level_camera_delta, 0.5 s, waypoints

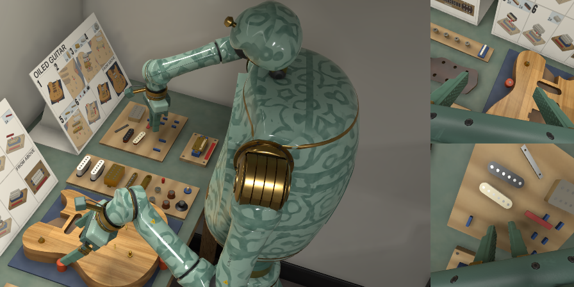R -56 1290 1608, 0 100 -1, -40 1 92, 21. L -210 1185 1007, -65 76 7, 11 1 99, 110. Base. Camera 1341, 7 64 77, 99 -11 0

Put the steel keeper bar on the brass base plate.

R398515529501452501500 L500500500 B500500500
